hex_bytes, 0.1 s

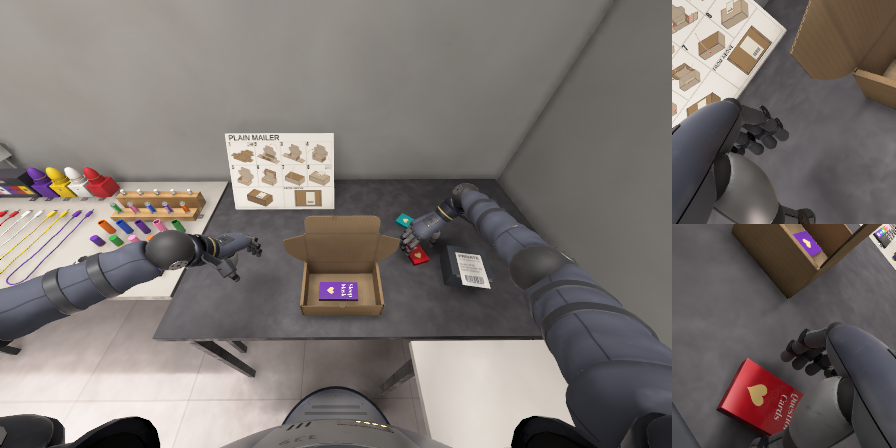R 285 629 456, 0 100 0, -95 0 -31, 79, tips 15 0 125, 21 94 125, 4 94 125, -13 94 122, -28 95 107. L -244 530 328, 0 100 0, -41 0 -91, 70, tips 15 -4 124, 21 -89 126, 4 -89 125, -12 -90 122, -28 -92 108. Base. Head 0 48. Camera 673, 0 74 67, 100 0 0

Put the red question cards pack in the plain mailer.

7FB8098598008008002D9800800800800800800800800800800800800800800800800800800800800800465800800800800800800800800800800800800800800800800800800800800
